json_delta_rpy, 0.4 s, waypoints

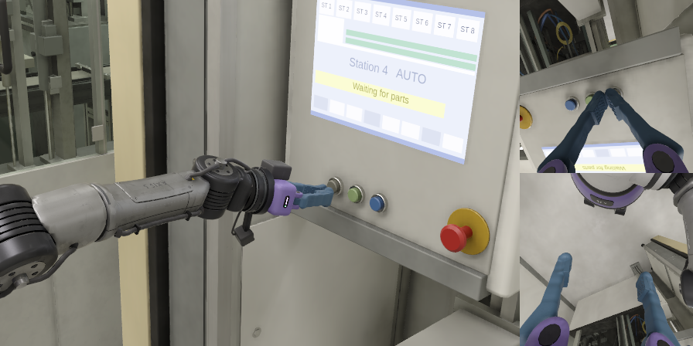R 302 59 1409, 0 0 -100, 0 100 0, 100. L 660 687 1274, 77 59 -26, -61 79 0, 0. Camera 624 -353 1704, -6 93 -36, 100 7 3

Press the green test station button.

{"right": {"position": {"x": 0.3, "y": -0.1, "z": -0.1}}, "left": {"position": {"x": 30.8, "y": -15.5, "z": 0.0}, "rotation": {"roll": 0.0, "pitch": 0.2, "yaw": 0.0}}}
